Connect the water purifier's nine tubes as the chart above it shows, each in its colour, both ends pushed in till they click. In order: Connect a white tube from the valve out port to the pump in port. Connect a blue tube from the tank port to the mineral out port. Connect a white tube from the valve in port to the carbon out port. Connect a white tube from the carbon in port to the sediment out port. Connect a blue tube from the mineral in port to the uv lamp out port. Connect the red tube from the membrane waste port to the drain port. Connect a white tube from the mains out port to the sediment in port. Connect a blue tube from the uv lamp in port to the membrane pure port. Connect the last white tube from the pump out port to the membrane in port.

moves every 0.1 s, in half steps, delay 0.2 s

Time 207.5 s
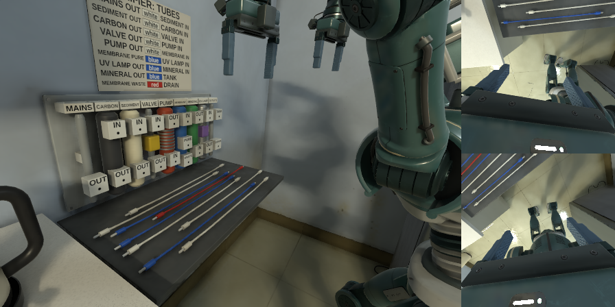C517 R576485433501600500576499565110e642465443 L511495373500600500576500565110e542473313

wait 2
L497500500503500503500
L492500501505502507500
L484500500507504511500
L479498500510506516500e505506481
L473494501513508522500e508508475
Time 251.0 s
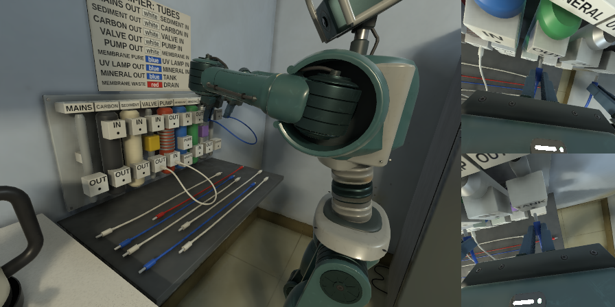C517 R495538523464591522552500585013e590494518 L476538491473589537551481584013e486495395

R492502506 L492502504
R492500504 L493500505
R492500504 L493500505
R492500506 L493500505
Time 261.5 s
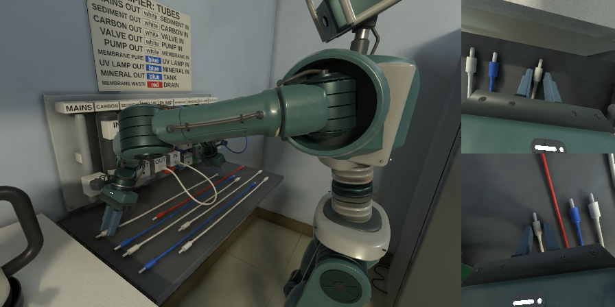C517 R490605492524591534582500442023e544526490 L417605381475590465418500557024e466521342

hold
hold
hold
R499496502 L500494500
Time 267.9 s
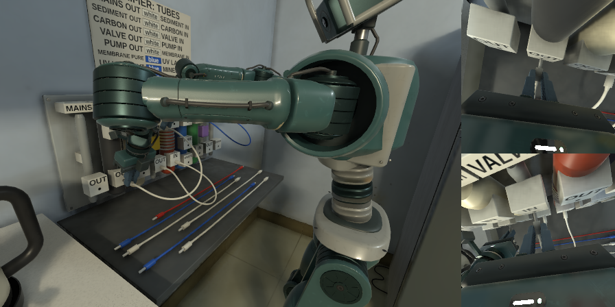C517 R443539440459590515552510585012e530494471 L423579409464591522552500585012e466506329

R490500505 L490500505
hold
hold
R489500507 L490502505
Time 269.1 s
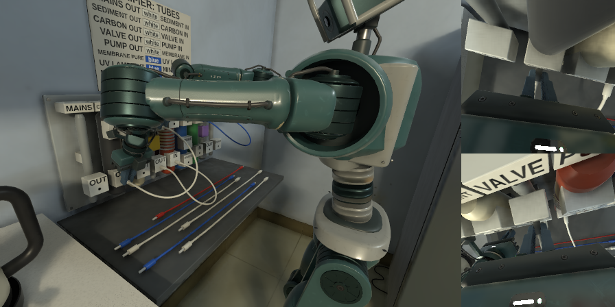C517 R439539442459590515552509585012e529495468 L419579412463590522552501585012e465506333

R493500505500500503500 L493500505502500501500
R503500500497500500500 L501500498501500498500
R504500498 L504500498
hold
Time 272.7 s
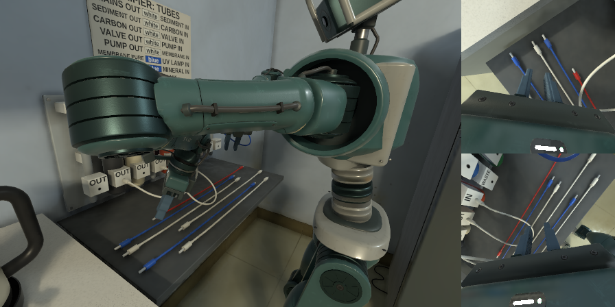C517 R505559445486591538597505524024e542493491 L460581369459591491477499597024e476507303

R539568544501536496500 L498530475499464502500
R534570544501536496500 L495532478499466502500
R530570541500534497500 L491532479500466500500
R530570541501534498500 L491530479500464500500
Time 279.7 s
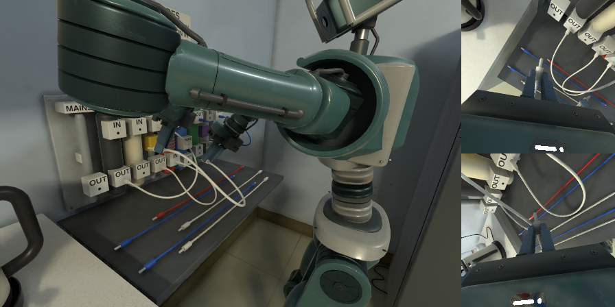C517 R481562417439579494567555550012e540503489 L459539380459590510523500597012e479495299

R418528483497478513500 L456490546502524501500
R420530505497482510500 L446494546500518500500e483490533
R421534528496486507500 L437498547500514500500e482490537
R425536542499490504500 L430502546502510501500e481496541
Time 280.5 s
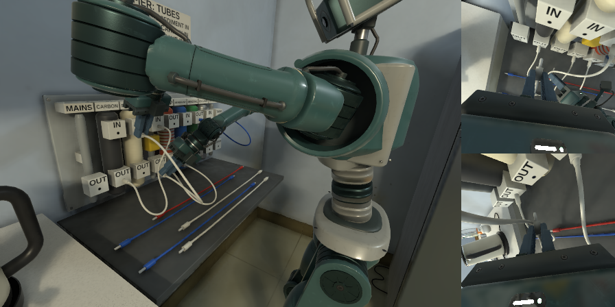C517 R446575415433569472541565564012e534513480 L437536401463591521550500586012e472492315

R472506518 L472504518
R483502511 L484504510
R492502504 L493502502500500500500
hold
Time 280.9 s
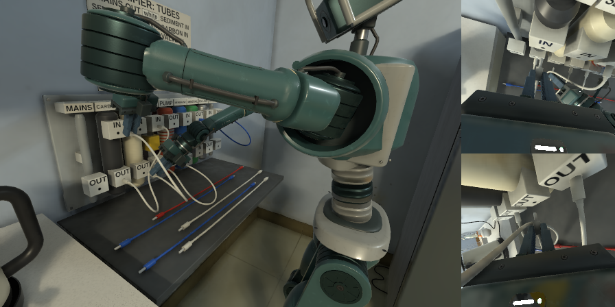C517 R437578421433568471539566564012e532514477 L427537407464590522552500585012e469492322

hold
hold
hold
R499502502 L497500500
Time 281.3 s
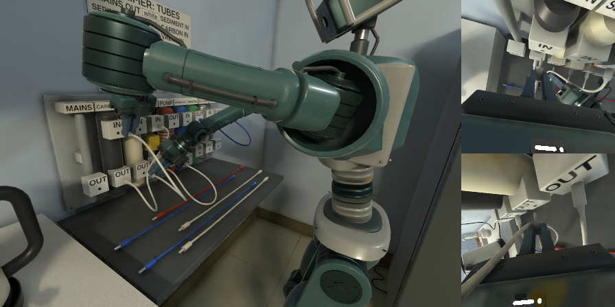C517 R436578421433568471539566564012e532514476 L427538407464590522552500585012e469492323

R495504503 L495502503
R493506505e495500493 L493504505
R493506505e495500493 L490504505
R493504505e498504496 L490504505
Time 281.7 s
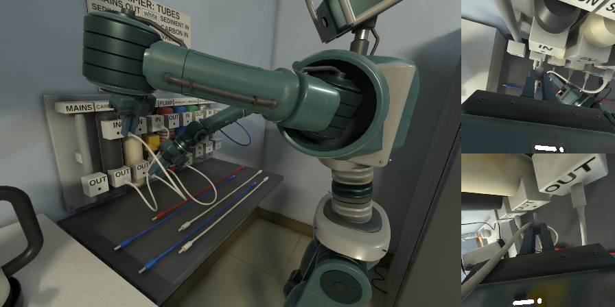C517 R435578422433568471539566564012e531514476 L426538407463590522552500586012e469493323

R493506502e500502494 L492504504
R492504504 L492504504
R492502504 L492502504
R493500505 L490500505
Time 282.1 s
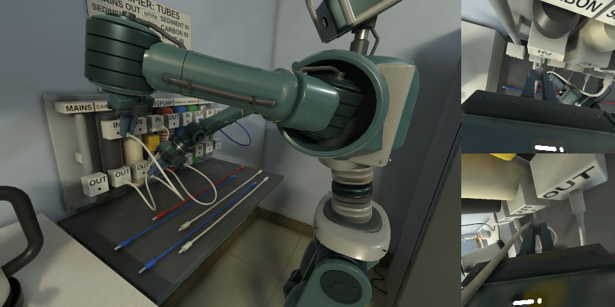C517 R434579423433568471539566564012e531514475 L424539409464591522552500585012e468493324

R492500506 L492500506
R490502505 L493500505
R492502506 L490498505
R492502506 L490498505
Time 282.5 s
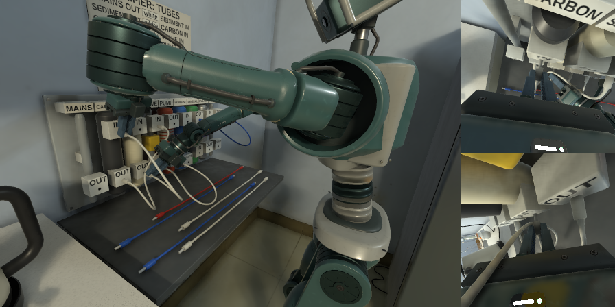C517 R432579423433568471539566564012e531515474 L422539410464591522552500585012e468493326

hold
hold
R491502508502502501500 L489500507502500504500
R484502513 L484500510503500505500
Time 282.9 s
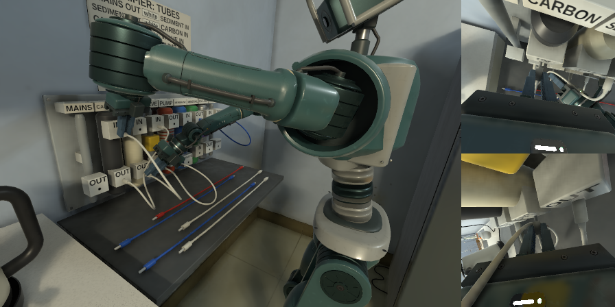C517 R431579424433568471539566564012e530516473 L422539410464591521552500585012e468493327

R481504513500504503500 L481500510
R481504513502504504500 L481500510503500503500
R475504518 L477500512503500505500
R470504520503504503500 L474500515
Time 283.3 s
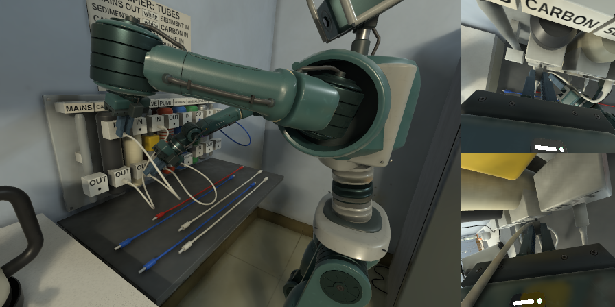C517 R430579424432568471539566564012e530517472 L421539411463590522552500585012e467493328

L476502513503500505500
R475504518
hold
hold
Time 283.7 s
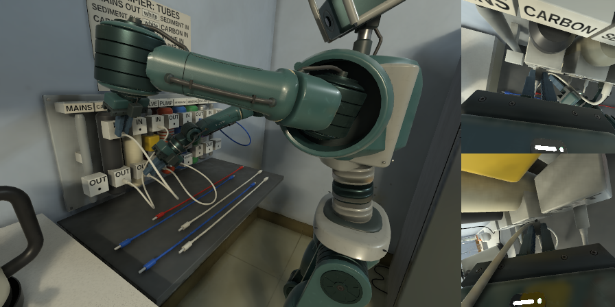C517 R430579425432568472539565565013e530517471 L419539411462590522552501585012e467494329

hold
R475504518500502503500
hold
R476504519500502503500
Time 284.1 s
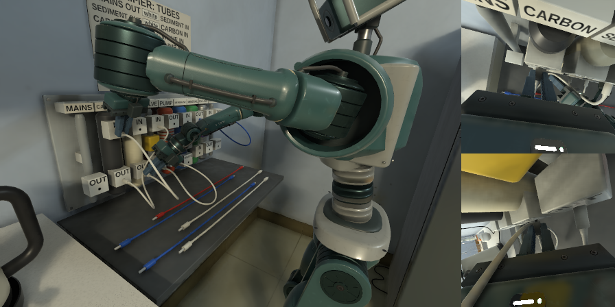C517 R430579425432568472539565565012e530517471 L419539411462590522552501585012e467494329

hold
R481504516500502500500
hold
hold
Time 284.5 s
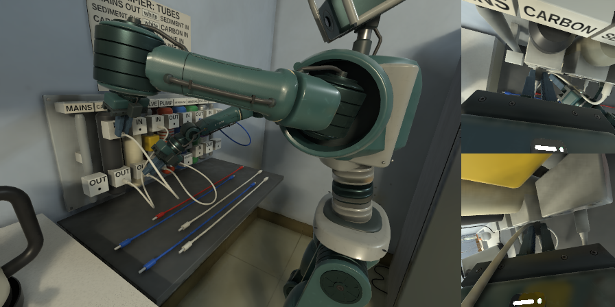C517 R429579425432568471538566565013e530518471 L419539411462590522552501585012e467494329

hold
R492502509498502499500 L493500505502500501500
R502502504497500497500 L503500500501500498500
R503502503 L505498497
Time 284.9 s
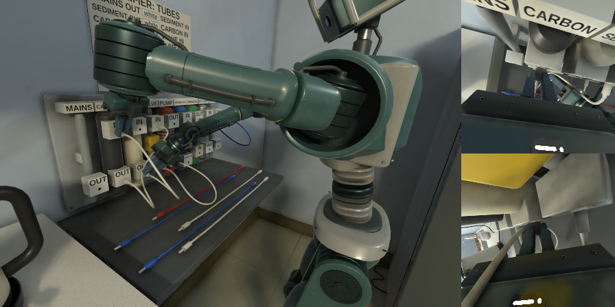C517 R429579425433568471538566565013e530518471 L419539411462590522552501585012e467494329

hold
hold
R500498500500500500500 L501498498500500500500 B500500500
hold
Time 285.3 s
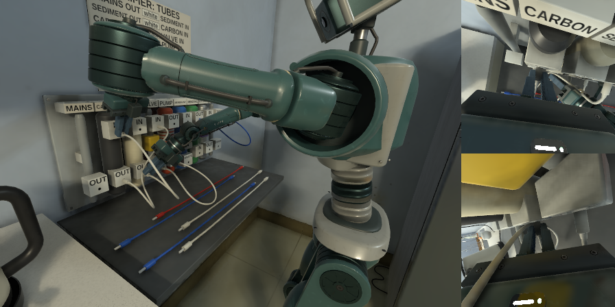C517 R429579425433568470538566565013e530517473 L419539411463590523552500585012e467493328

hold
hold
R500500500 L500500500
hold
hold
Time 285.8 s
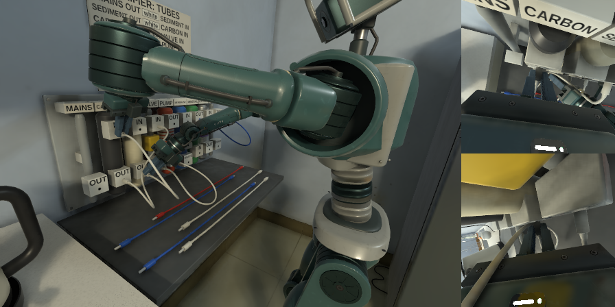C517 R429579425433568470538566565013e530517473 L419539411463590523553500585012e467494328

hold
R500500500500500500512 L501500498500500500512
hold
hold
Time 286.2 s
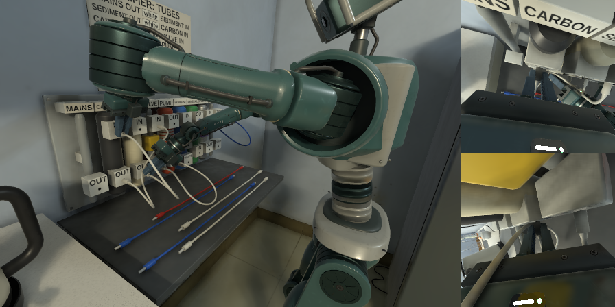C517 R429579425433568470538566565013e530517473 L419539411463590523553500585012e467494328

hold
L499500502
R504498501 L503496500
R512496502498500499500 L510492495498498499500
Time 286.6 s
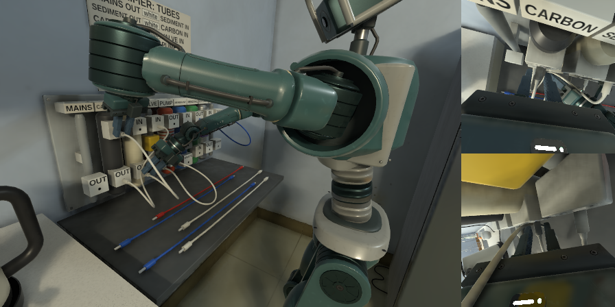C517 R429579425433568470538566565024e530517473 L420539411463590523553500585024e467494328

R523490501498500496500 L519484487
R535484498500502497500 L528476482500498500500
R552482489500506497500 L544476472500494500500
R566484475500508494500 L561480462498490499500
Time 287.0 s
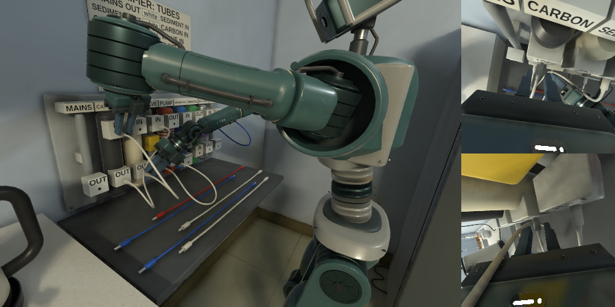C517 R433577426434569470539566564025e531515475 L422536409463590522552500586024e468493326

R575490464502512491500 L574486455498488499500
R581494456502516491500 L582492449500484500500
R584496456502518491500 L585496446501482498500
R585498462502518491500 L581500448500482497500
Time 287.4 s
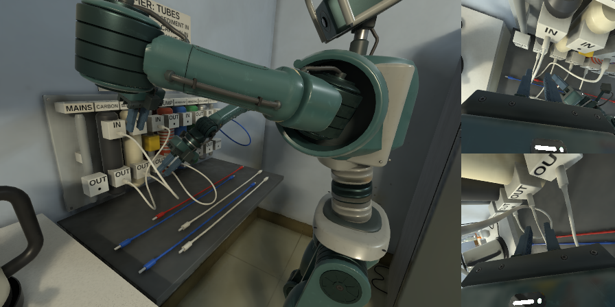C517 R447575420435572476547563562025e534508481 L436532401461590519545500589024e471491317

R582504480502520488500 L567512449498478499500e520496464
R578508503502524486500 L551526452498474499500e516504469
R575512526503528484500 L536538454498472499500e511512478
R573516543504530483500 L522548456498468499500
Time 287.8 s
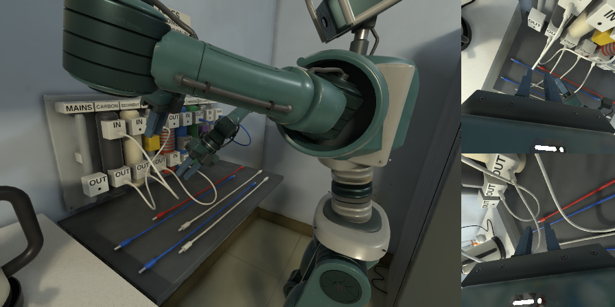C517 R466574414437577486559559555025e535508483 L452534389458590513530500595024e475491307

R571518555504532483500 L514552459498468499500
R572518561504532483500 L514554459500468497500
R572520561505532481500e521496525 L514554459498466499500
R575520560505534481500e518492525 L512554458498466499500
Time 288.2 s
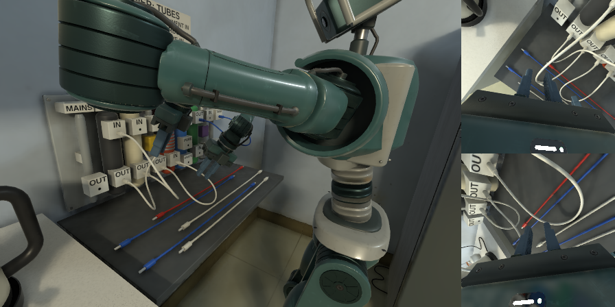C517 R482577424445583502576550541025e538508488 L457544380457590503507500600024e477495302

R573518559504534483500 L512552458500468500500
R573518559504532483500 L514554459500468500500
R569522558504532480500 L510556464498466499500
R562524557504532480500 L504560467498466499500
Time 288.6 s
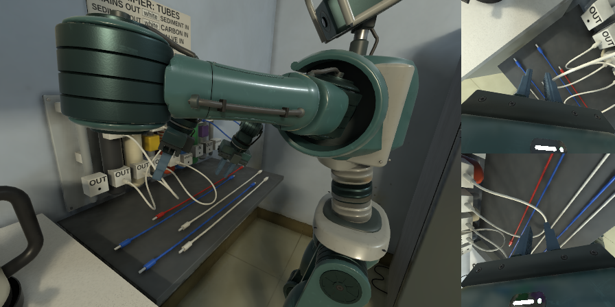C517 R497581437458589516590539522025e543507494 L459556370458590493482500598024e479499299

R553528558504532483500 L500564472500468500500
R546532557504534483500 L496568473500468500500
R542534556504532483500 L494570476500466500500
R539534556504532483500 L493572481500466500500e487516518
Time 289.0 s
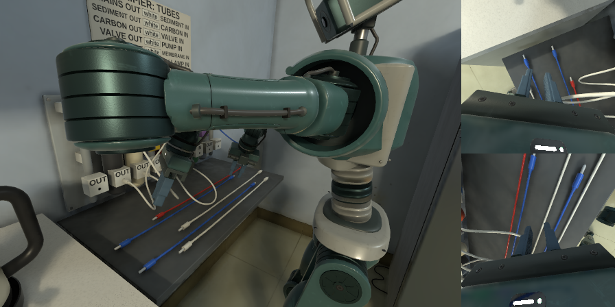C517 R510586449475593527597526500025e549509500 L460570364462591483458500591024e479504299

R540534555504532483500 L493572481500468500500
R539534553504532483500 L493572481500468500500
R533532551506530484500 L490568484500468500500
R527528552506530484500 L483562489500470500500
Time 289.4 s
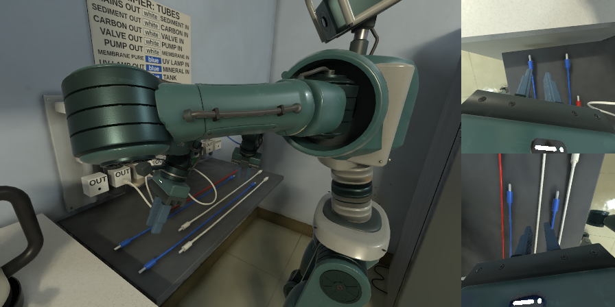C517 R519593461495594534596514477025e554512504 L458585359467591473437500577024e476508302

R507522550503526487500 L474548499500474500500
R484516547502520488500 L461534512500480500500
R461510543502516491500 L450520526501484498500
R445504540502512494500 L440508533501488498500
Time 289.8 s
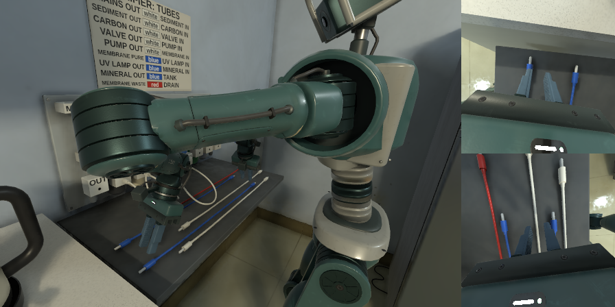C517 R522599473513593536590504457025e558516506 L454598358474591467421500562024e474514307

R442500538501510496500 L439502535500490500500
R446500533501508496500 L446500533500492500500
R460500526501506498500 L460500526502494501500e487498537
R473500516501504498500 L473500516502496501500
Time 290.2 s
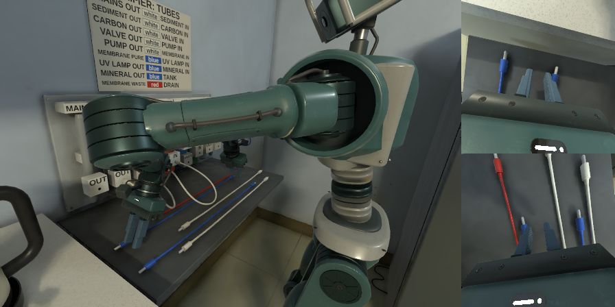C517 R511600481521591535586500449025e554517503 L441600365478591465416501554024e470516317

R485500508 L485498508
L495500503500498500500
hold
hold
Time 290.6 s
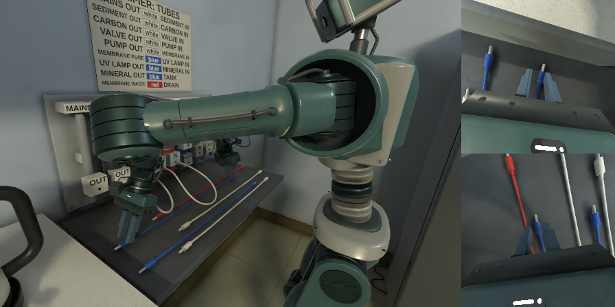C517 R506600484523591535585499447025e551517500 L436600368479591465415500552024e468516323

hold
hold
L497500503
R500502500500498500500 L496502507500502500500
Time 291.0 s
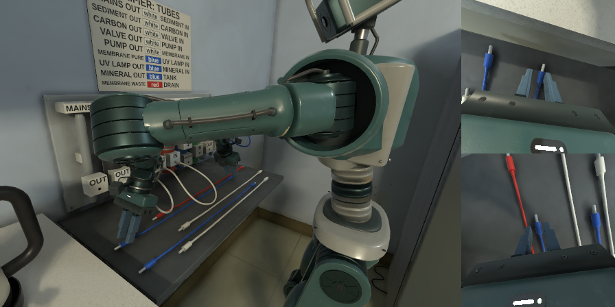C517 R506600484523591535585499447025e551517501 L436600368479591464414500551024e468516323

R498504499 L497504510499504502500
R498506499502498501500 L496506507
R498506499502498501500 L496506507500502500500
R500506497 L496506507500502500500
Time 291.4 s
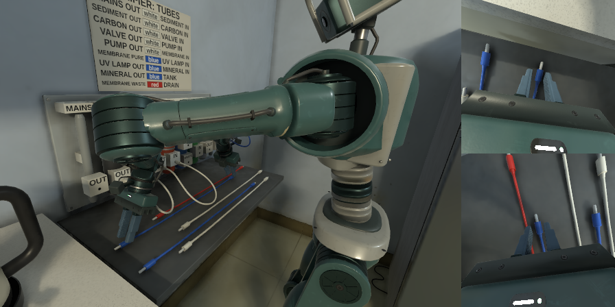C517 R506601484522591536585500448025e551517500 L435600370477591464415500553024e467516324

R500506500500498500500 L499508504
R500510500 L499510502
R500510500 L500510500
R500508500 L500508500
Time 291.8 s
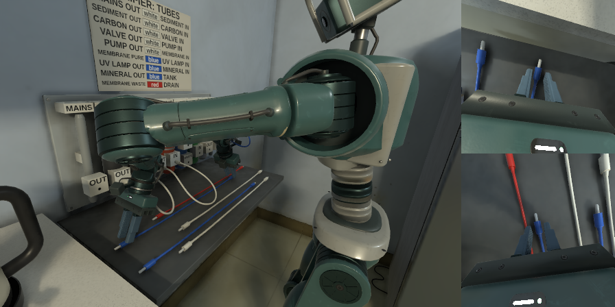C517 R506602484521591536586500449025e551518500 L435602371477591465416500554024e467517326

R500508500 L500508500
R500508500 L500508500
R500506500 L500508500
R500506500 L500508500
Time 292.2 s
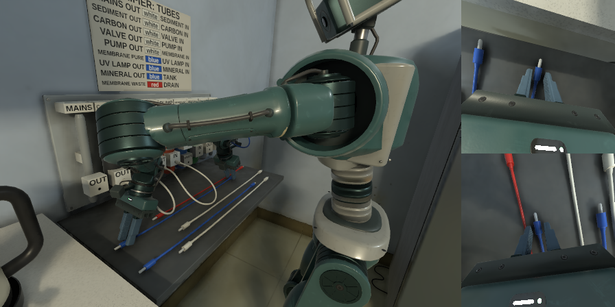C517 R505604484521591536586500449025e550519500 L435604371477591465416500554024e467518326

R500506500
hold
R500502500500500500475 L500502500498500499476
hold
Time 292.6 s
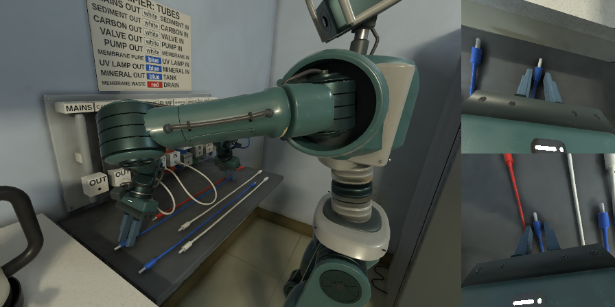C517 R505605484521591537586500449025e550520499 L435605371477591465416499554024e467518327

hold
hold
hold
hold
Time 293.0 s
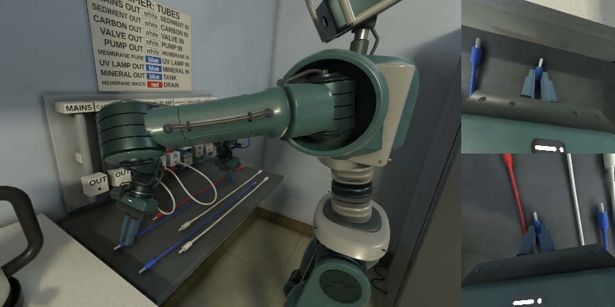C517 R506605484522591536586500449013e550520499 L435605371477591464416500554013e467518327

R500496500 L500498497500500500500
R500486500 L500492497
R507472498 L507482495
R516464493e508472512 L515476492
